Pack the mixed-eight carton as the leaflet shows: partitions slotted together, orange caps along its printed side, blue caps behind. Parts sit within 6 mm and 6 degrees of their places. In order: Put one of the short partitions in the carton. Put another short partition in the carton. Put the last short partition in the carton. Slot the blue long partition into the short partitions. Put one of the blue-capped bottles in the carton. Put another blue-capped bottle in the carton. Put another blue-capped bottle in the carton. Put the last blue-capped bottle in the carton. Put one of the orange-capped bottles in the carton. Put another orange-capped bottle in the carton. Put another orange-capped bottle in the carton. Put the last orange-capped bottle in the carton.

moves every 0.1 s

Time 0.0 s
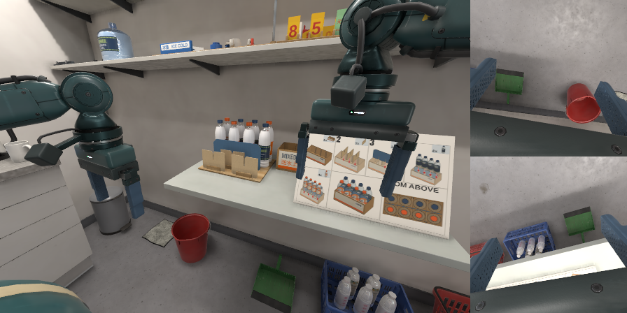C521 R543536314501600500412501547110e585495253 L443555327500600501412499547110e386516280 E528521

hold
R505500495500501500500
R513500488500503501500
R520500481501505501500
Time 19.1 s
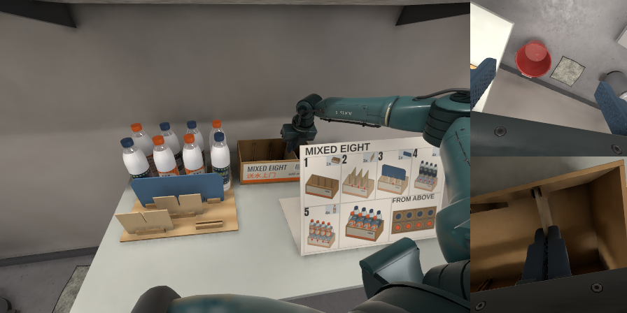C539 R556607393498596526600500508002e598534318 L388548250499600500407499464110e385509177 E479539

R500499500500500500521
R500498500
R500497500
R500496500
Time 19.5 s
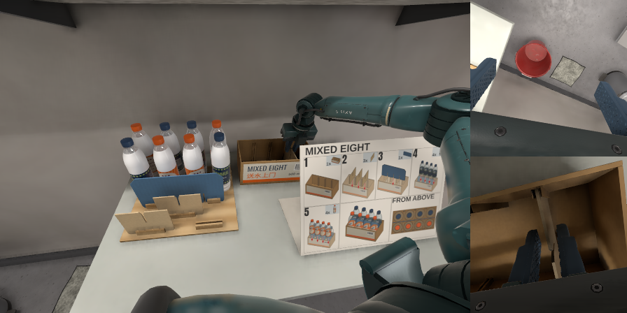C539 R556606393498596526600500508023e598534318 L388548250499600500407499464110e385509177 E479539

R500488500e500492499
R500479500500499500500
R494473494500495500500
R486473487499490500513
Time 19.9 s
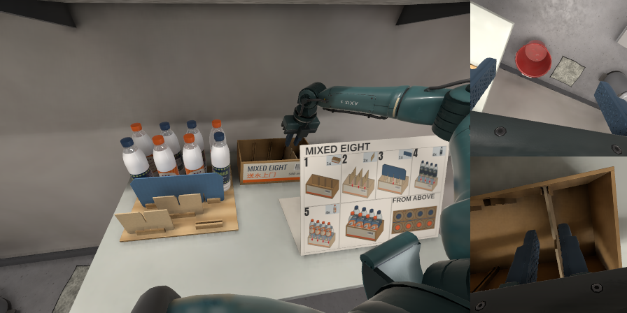C539 R554597391497596526599500513023e599530317 L388548250499600500407499464110e385509177 E479539

R479478481500485500500
R473484477500482500500
R470489474500481500500
R468490473500480500500
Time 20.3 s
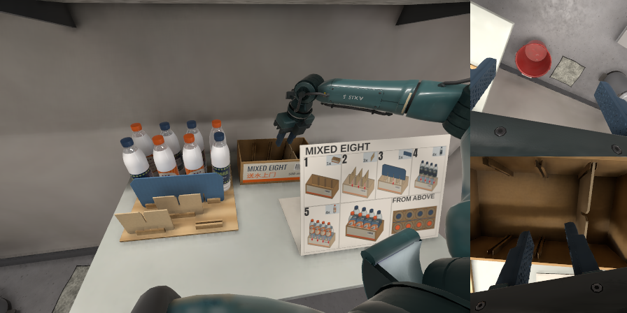C539 R543590381490596525592500538036e601528314 L388548250499600500407499464110e385509177 E479539

R466492472500480500500
R463494472500481500500e494492503
R459495470500481500500
R457496469499481500500
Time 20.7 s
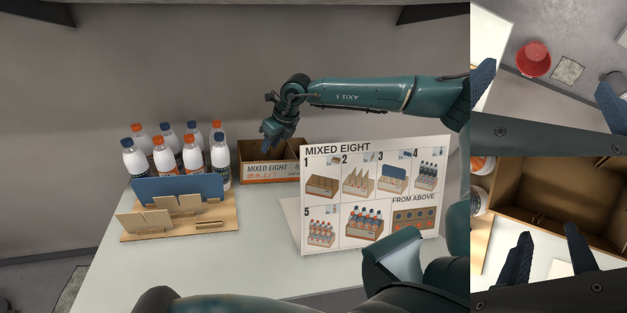C539 R529588371485596522580499560036e599526315 L388548250499600500407499464110e385509177 E479539

R455497467499481500500
R453497467499480500500
R453498468499480500500
R454497470499481500500e473491513
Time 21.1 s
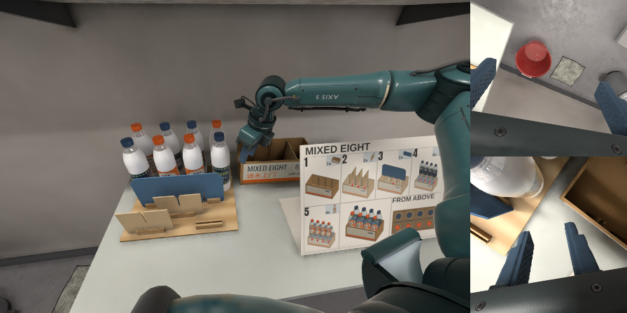C539 R510586357480597516560500580036e591524321 L388548250499600500407499464110e385509177 E479539

R454498471500481500500
R453500474500481500500
R452503476499481500500
R451504478500481500500
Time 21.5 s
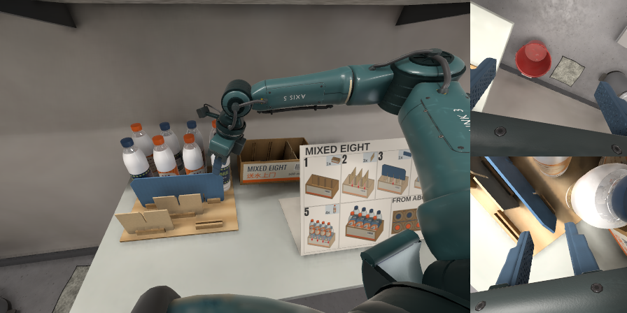C539 R487587344477597508532500595036e576522326 L388548250499600500407499464110e385509177 E479539

R451504478500481500500
R450506478500480500500e454501508
R449507479500480501500
R450508481500482501500
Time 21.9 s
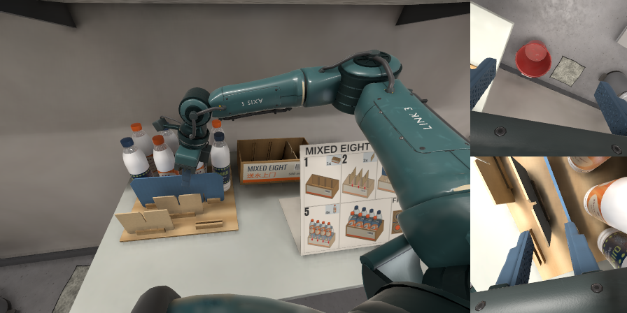C539 R466589335475597501503500600036e557523330 L388548250499600500407499464110e385509177 E479539

R458506484500485501500
R470505488500489501500
R484502494500494501500
hold
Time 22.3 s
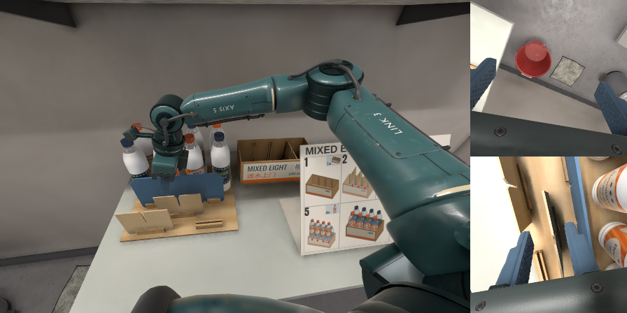C539 R455591330475597497489500599036e544526330 L388548250499600500407499464110e385509177 E479539

hold
R500500500
R500501500500500500490
R499508500
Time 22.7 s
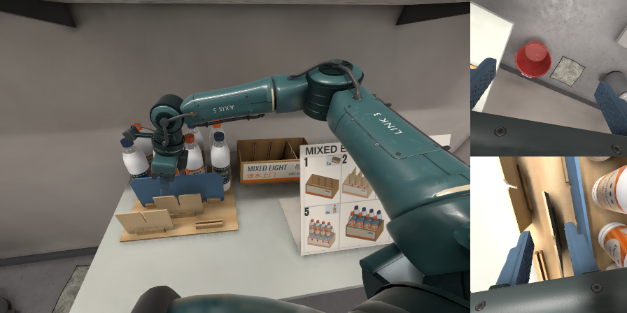C539 R455591330474597497489500599036e544526330 L388548250499600500407499464110e385509177 E479539

R499516501
R500524500
R500529500
R500526500
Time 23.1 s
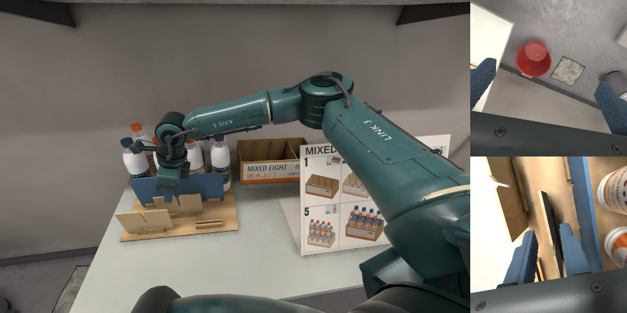C539 R454602330475597497489500599026e542531331 L388548250499600500407499464110e385509177 E479539

R500519501501500500474
R500510500
R500505500
hold
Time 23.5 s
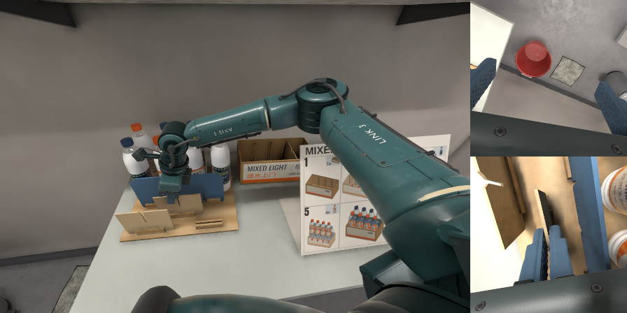C539 R454606330475597498489500599003e542533331 L388548250499600500407499464110e385509177 E479539

hold
R500500500
hold
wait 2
R499489500
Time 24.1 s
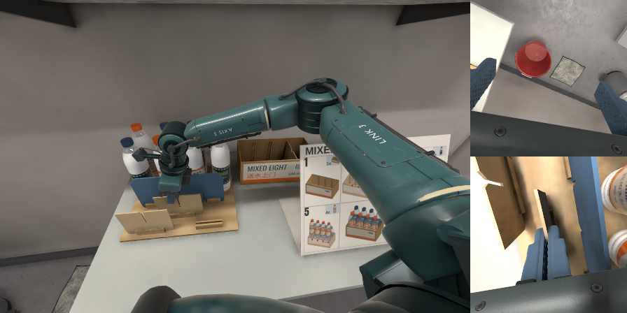C539 R454606330475597498489500599002e542533331 L388548250499600500407499464110e385509177 E479539

R500477500
R506469499500503500500e510481499
R514469499500506500500e518479499
R525471499500511500500e527478498
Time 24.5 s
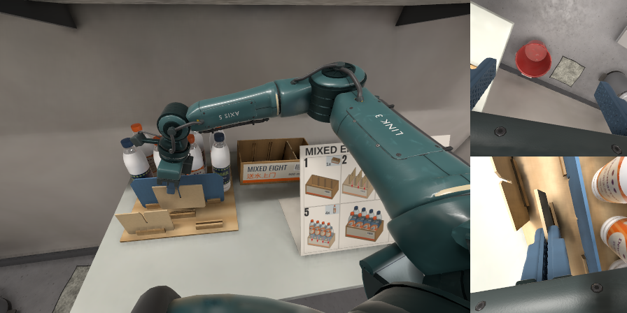C539 R458593330474597499495499600002e546527331 L388548250499600500407499464110e385509177 E479539

R535475499499516500500e536480497
R540478500499518500500e540481495
R540479501500518500500
R540481502500518500500
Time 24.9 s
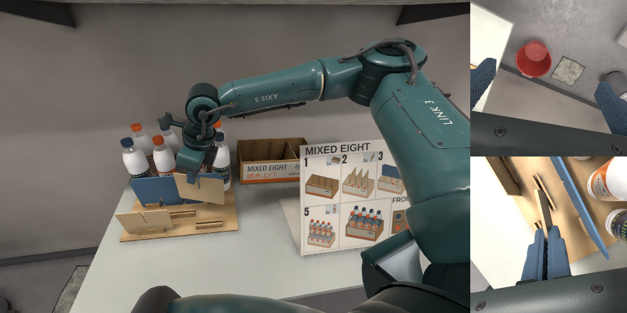C539 R475583330474596506521499598002e562518329 L388548250499600500407499464110e385509177 E479539

R540483503499518500500
R540484505499518499500
R539484507500518499500
R538485511500518500500
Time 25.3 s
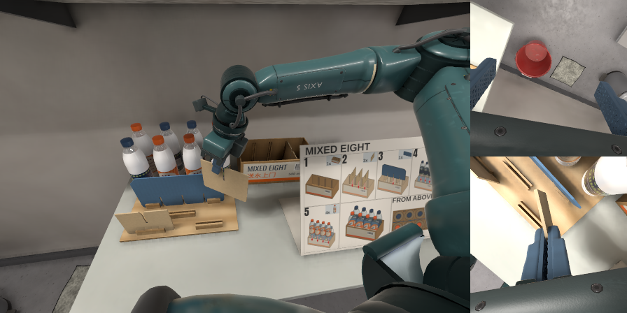C539 R492576333477596513546500589002e578515324 L388548250499600500407499464110e385509177 E479539

R538486515499518500500e533497485
R539488520499518499500
R537489524500518499500
R535492531500518500500
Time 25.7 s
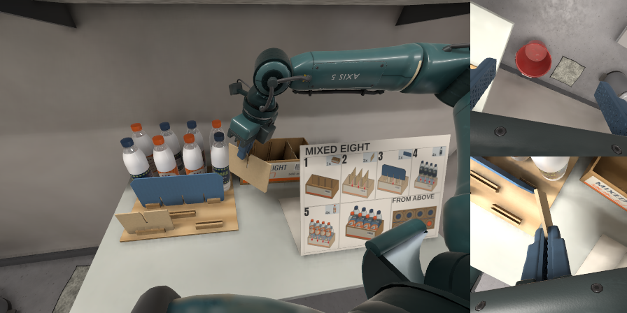C539 R508571342481597518568500573002e591516318 L388548250499600500407499464110e385509177 E479539

R534494537500518500500
R532498542500518499500
R530501544500518499500e505502497
R528503545500519500500
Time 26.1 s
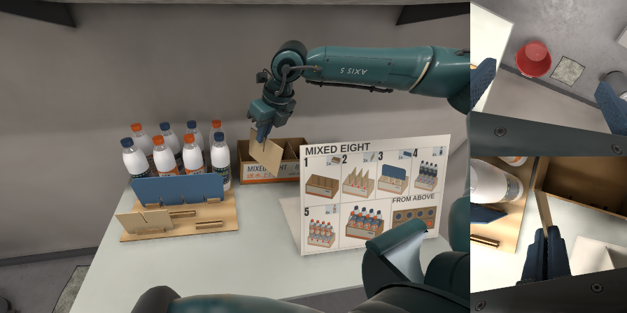C539 R521570360486597521585500552002e596518315 L388548250499600500407499464110e385509177 E479539

R526503544501519500500
R525506543501518500500
R524507542501518500500
R524508542500518500500
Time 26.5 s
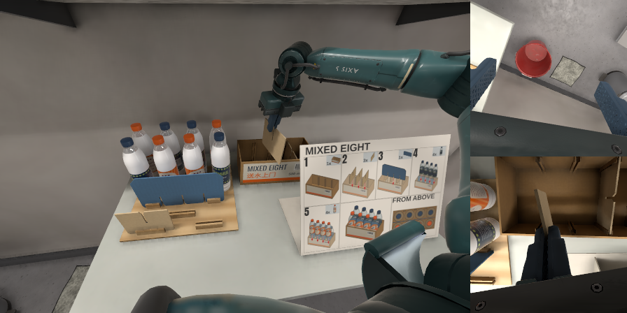C539 R530572376491597525595501531002e595520317 L388548250499600500407499464110e385509177 E479539

R523508541500517499500
R519507534501514499500
R512505525501511500500
R506503513
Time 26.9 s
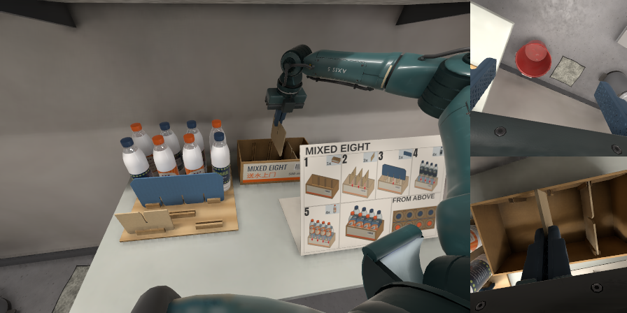C539 R538576391497597526600500508002e590521320 L388548250499600500407499464110e385509177 E479539

hold
R500499500
R500499500
R500500500
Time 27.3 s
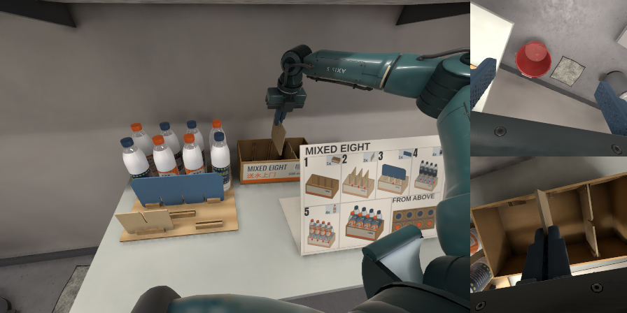C539 R539575392497597526600500509002e590521320 L388548250499600500407499464110e385509177 E479539

R500504500e499497500
R501508500500501500500
R500511500
R500514500
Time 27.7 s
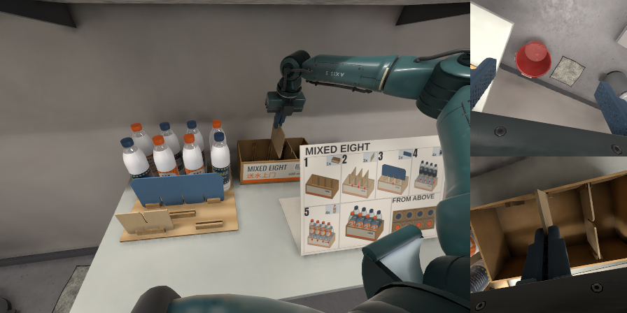C539 R538579392498597526600500508002e590521320 L388548250499600500407499464110e385509177 E479539

R500519500
R501524500
R500529500
R500534500
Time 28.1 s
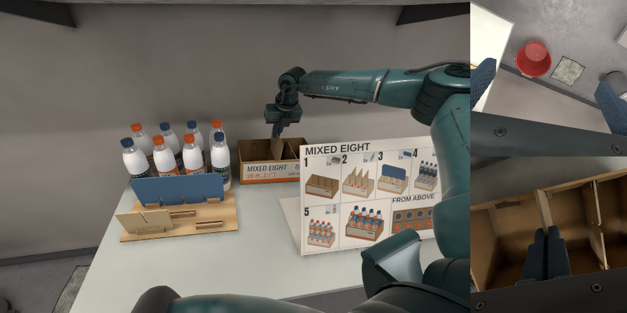C539 R539590392498597526600500508002e590525321 L388548250499600500407499464110e385509177 E479539

R500535500
R500534500
R500529501
R500522501
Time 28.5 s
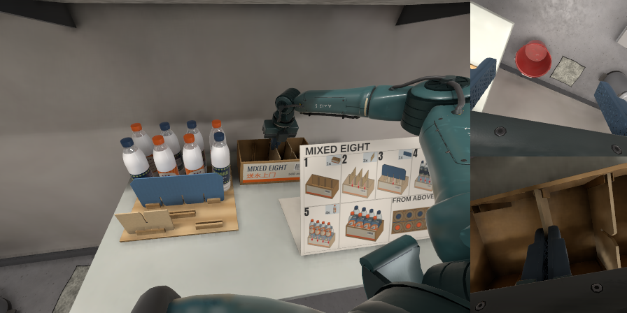C539 R539604392497597526600501508002e589530323 L388548250499600500407499464110e385509177 E479539

R500514500
R500509500500500499500
R500504500
hold
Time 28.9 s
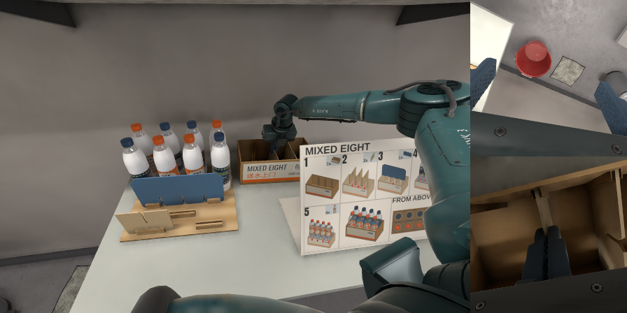C539 R539607392498597526600500508002e588532324 L388548250499600500407499464110e385509177 E479539

hold
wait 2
R500499500500500500521
R500498500
R500497500
